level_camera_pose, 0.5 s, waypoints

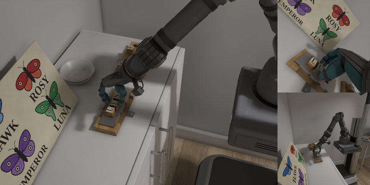R -78 670 658, 0 100 -1, -95 0 32, 25, tips 13 20 104, 18 58 105, 3 58 106. Base. Camera 728, -1 70 72, 100 1 0
R480668415500600499405500532025t500500500i500500500m500500500 B500500500

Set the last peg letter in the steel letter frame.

R486659431500600499421500561028t500499500i500502500m500502500
